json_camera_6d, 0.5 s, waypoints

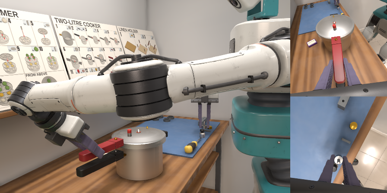R 294 143 1261, 3 99 16, 98 0 -19, 25. L -144 158 727, 43 59 68, 81 8 -58, 30. Base. Camera 412, -3 -99 -16
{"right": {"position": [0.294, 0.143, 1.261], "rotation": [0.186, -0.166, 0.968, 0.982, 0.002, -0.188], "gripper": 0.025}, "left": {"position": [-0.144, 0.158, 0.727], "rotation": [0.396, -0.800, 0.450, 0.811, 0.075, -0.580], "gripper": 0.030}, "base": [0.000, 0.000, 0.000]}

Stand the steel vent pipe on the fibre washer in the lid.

{"right": {"position": [0.226, 0.098, 1.177], "rotation": [-0.325, -0.140, 0.935, 0.945, -0.084, 0.315], "gripper": 0.000}, "left": {"position": [-0.144, 0.158, 0.726], "rotation": [0.386, -0.801, 0.457, 0.821, 0.073, -0.566], "gripper": 0.000}, "base": [0.000, 0.000, 0.000]}
